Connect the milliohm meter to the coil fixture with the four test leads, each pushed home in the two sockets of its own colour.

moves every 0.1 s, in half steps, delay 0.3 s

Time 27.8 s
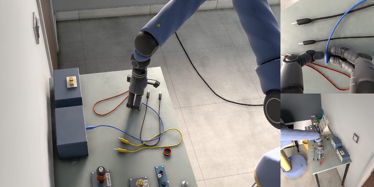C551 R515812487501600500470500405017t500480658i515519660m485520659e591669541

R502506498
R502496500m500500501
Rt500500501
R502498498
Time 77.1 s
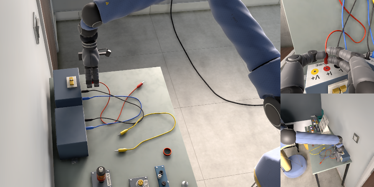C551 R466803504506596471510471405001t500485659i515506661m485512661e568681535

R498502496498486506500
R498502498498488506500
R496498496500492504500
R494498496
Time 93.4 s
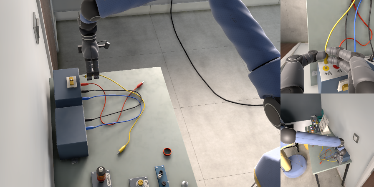C551 R464802514505596471520471406000t500486659i515505660m485511660e567680534

R496500496
R494496496500500502500
R492496494
R490496497
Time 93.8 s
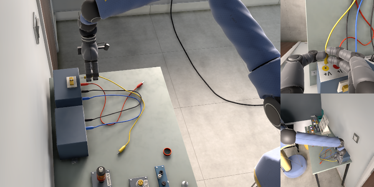C551 R462804513504596471521471407000t500486659i515505660m485511660e567681535

R492496498
R496496498
hold
R502496498
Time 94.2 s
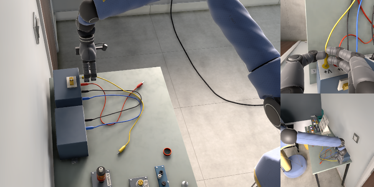C551 R460804513503596471521471407000t500486659i515505660m485511660e566681534

hold
R502496498500498500500t500509495i500494497m500492496
R500496500498492502500t500515491i500489494m500487493
R498496500498486504500t500517489i500487492m500485492
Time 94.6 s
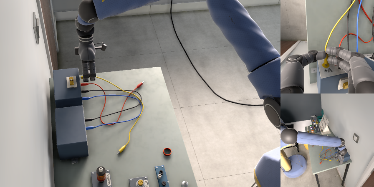C551 R460804513503596471521471407000t500486659i515505660m485511660e565681534

R498496500498484506500t500518489
R498496498500486506500t500518488i500488492m500485492
R500496498i500488492m500485492
R498494496
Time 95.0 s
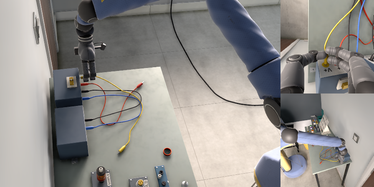C551 R459804513503595470529471409000t500487659i515504659m485511660e564681533

R494494496500498500500
R492494496m500484492
R490494497
R490494497
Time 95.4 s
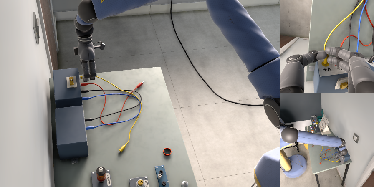C551 R458804513503596471533471410000t500487659i515504659m485511660e563680532

R484492495
R482492495
R482492495
hold
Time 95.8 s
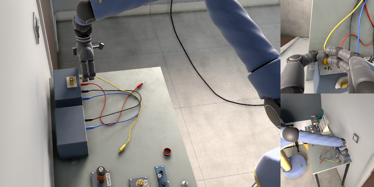C551 R457804513504596471532471410000t500488659i515504659m485511660e562680530

hold
hold
R496492498
R508492500
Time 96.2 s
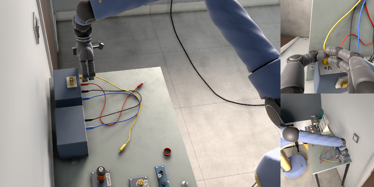C551 R457804513503595471532471410000t500488659i515504659m485511660e562680530

R510494499
hold
hold
R506494498
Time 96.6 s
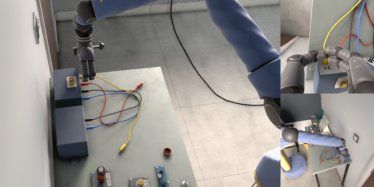C551 R458804513503596470533471410000t500488659i515504659m485511660e563680532

hold
hold
hold
hold
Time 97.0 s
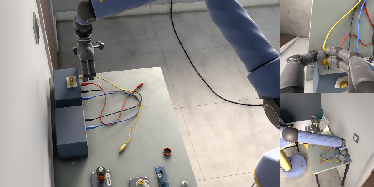C551 R458803513503596471533471410000t500487659i515504659m485510660e564680532

hold
Ri500487492
R502494498t500510491i500496495m500492494
Rt500496498i500512499m500506498
Rt500485500i500522500m500513499
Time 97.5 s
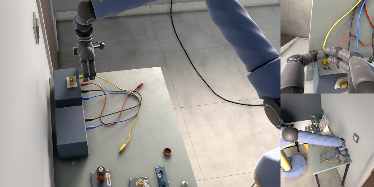C551 R458803513503596471533471410000t500487659i515503659m485510660e564680532

Rt500482502i500521501m500515501
R504494500i500516501m500514501
R506486506t500494501i500507501m500508501
R511470509t500499499
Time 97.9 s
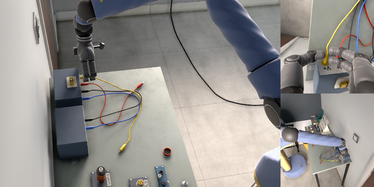C551 R458803513503596471533471410022t500476659i515521659m485520659e564680531

R518444501504498502500t500501498m500501500
R525426489510494503500e523446485
R529426470518494507500e529436480
R530440456527494511500
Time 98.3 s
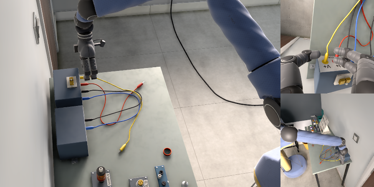C551 R460798514503596471534472410035t500470659i515528660m485528660e567676532

R531460446529494515500
R531474442529492515500
R535482436527492515500
R540482426525490515500
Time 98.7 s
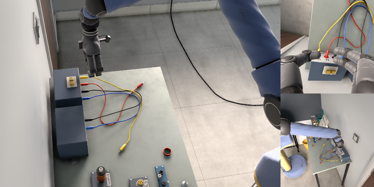C551 R465785506496599488539491408035t500470658i515528660m485528660e575662528

R548486413515488511500
R553488403506486506500
R553492399502484502500e501484488
R553494399500484500500e495484486
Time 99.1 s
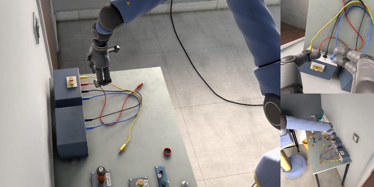C551 R473783492486599505545511412035t500470658i515528660m485528660e580654525

R555496399498484498500e491490486
R555498399498482496500e485494485
R553502399498482494500e477494479
R551506401496484492500e469494474
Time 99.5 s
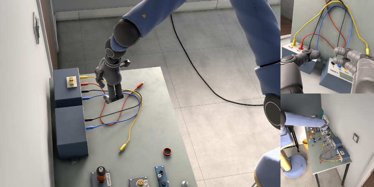C551 R484782470484599505555513417035t500470658i515528660m485528660e580649521

R551514403495486486500
R549524407495486482500
R544544416495486482500
R536564428497488484500
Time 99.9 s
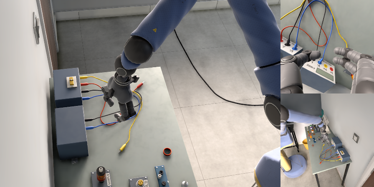C551 R494784449489599502565509424035t500470658i515528660m485528660e574646514

R527574449497490490500
R518570465498494496500
R513554481498496498500
R506536492
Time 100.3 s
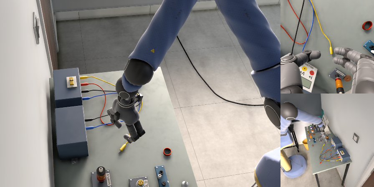C551 R502797434499600501572501431035t500470658i515528660m485528660e559649505

R502520498
R502508500
hold
R502498500
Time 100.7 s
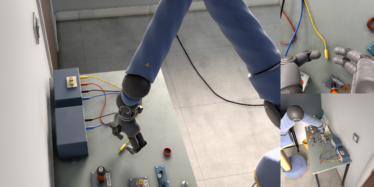C551 R503806432500600501573500432035t500470658i515528660m485528660e553653503

hold
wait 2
R502506504500484500500t500504500i500496500m500496500
R502514506500472500500t500505500i500495500m500495500
R502522506500474500500i500495500e488508495
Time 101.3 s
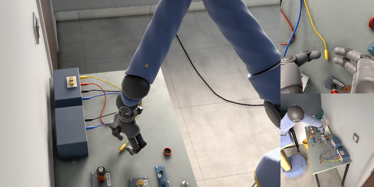C551 R503807432500600500573500432035t500470658i515528660m485528660e553654503

R500522502500482502500t500503500i500495500m500495500
R500514500t500502500i500495500m500495500
R502506500t500503500i500495500m500495500
Rt500503500i500495500m500495500
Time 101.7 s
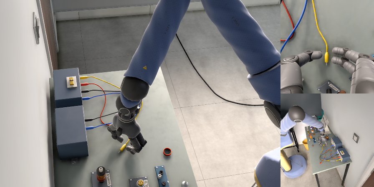C551 R503811433500600500584500446025t500475658i515522660m485523660e551655502

R504498498500500500500t500504500i500495500m500495500
Rt500504500i500495500m500495500
Rt500504500i500495500m500495500
Rt500504500i500495500m500495500
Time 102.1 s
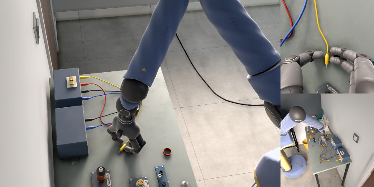C551 R503813433500600500584500446016t500479659i515517660m485517660e550655502

Rt500504500i500495500m500495500
Rt500504500i500495500m500495500
Rt500500499i500500499m500499500
R502498500t500503498i500497498m500497498
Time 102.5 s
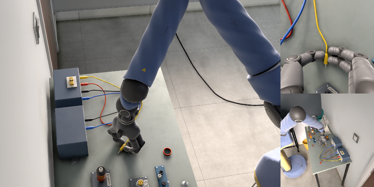C551 R503813433500600500584500446006t500483659i515511660m485511660e550655502

Rt500506496i500495497m500494497
Rt500508496i500494497m500493496
Ri500495498
Rm500494497
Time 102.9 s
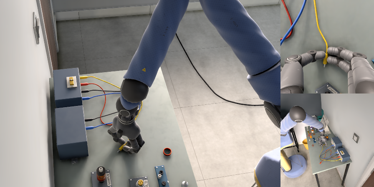C551 R503813433500600500584500446002t500485658i515508659m485510660e550655502

hold
R502494498t500507496i500496498m500493497
R502482498
R502466500500504500500
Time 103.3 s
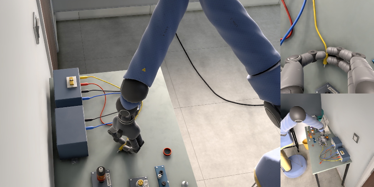C551 R503813433500600500584500446001t500485658i515507659m485510660e550655502

R502440500500516500500
R498422500500528500500
R480420503500542502500
R458432510502550504500
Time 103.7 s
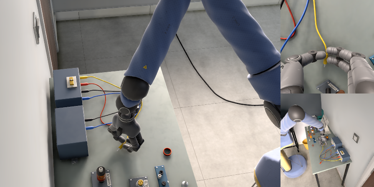C551 R503806433500600500582500442000t500485658i515506659m485510660e554652503

R443458515510548505500
R439486517520544507500e457494444
R445508513528538507500e431518440
R454520510530532508500e421536442
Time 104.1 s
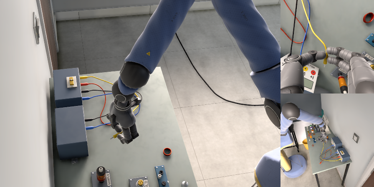C551 R495793435498600503559503419000t500485658i515506659m485510660e559647503

R464534506529526511500e421542444
R470540500523522511500e428552456
R476534495512514507500e446546471
R480524495504508504500
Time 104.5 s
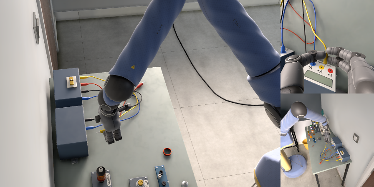C551 R484797438496597523536523410000t500485658i515506659m485510660e544652490

R488510497
R494504498
hold
hold
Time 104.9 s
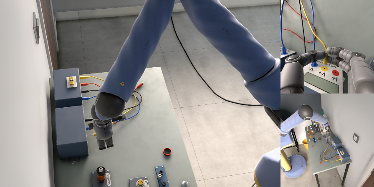C551 R479803438495596529529529409000t500485658i515506659m485510660e537658485

hold
R500500498500498502500
R496504496500498504500
R496504496
R496500498
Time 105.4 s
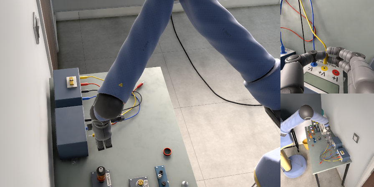C551 R478803437494596528529529409000t500485658i515506659m485510660e537658485

R494498498
R492498496
R490498497
R490496497
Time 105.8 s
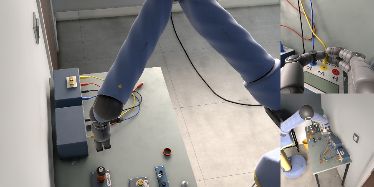C551 R477804437493596528529529409000t500485658i515506659m485510660e536659484

R494496498
hold
hold
R502496498
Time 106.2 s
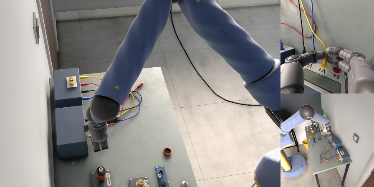C551 R474804437493596528529529409000t500485658i515506659m485510660e535659483

Rt500509495i500495497m500492496
R502496498500498500500t500515491i500490494m500488493
R500496500500494500500t500517489i500488493m500485492
R500496500500494498500t500517489
